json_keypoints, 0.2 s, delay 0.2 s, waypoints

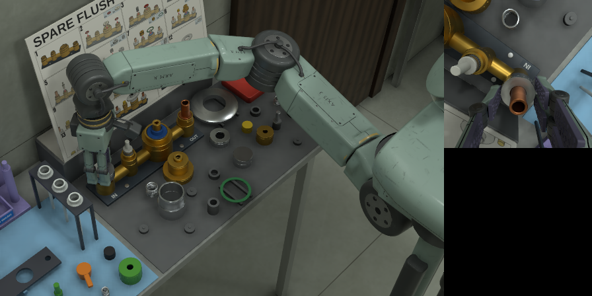R 716 305 78, 0 0 -100, -60 80 0, 44. Camera -94 815 1246, 45 -47 -76, -70 -72 4
{"arm": {"points": [716.5, 304.5, 198.3, 735.3, 279.1, 78.3, 696.9, 330.1, 78.4]}}

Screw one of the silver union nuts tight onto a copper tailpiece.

{"arm": {"points": [716.2, 304.6, 198.5, 706.4, 278.5, 78.5, 725.6, 331.4, 78.6]}}
